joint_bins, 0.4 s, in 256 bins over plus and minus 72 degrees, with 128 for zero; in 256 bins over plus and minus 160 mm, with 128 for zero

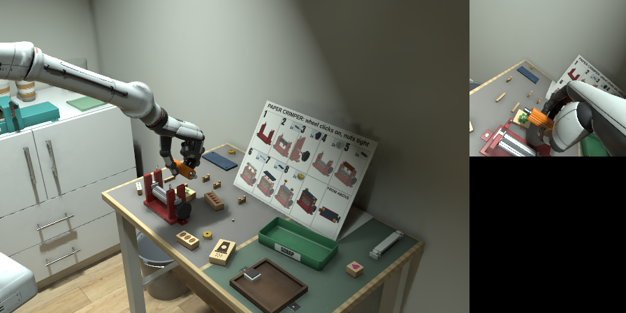R joints 20 12 108 1 26 -18, 658 -184 140, 1 -1 -100, 97 -25 2, 25, tips 21 43 176, 34 89 178, 9 89 178, -14 61 80, -31 60 72. Torso joints 445. Base. Camera -276 -1000 831, 73 49 -47, 55 -83 0

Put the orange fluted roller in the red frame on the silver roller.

125 115 144 126 124 134 19 128 128 128 128 128 128 128 128 128 128 128 128 128 128 128 128 128 128 128
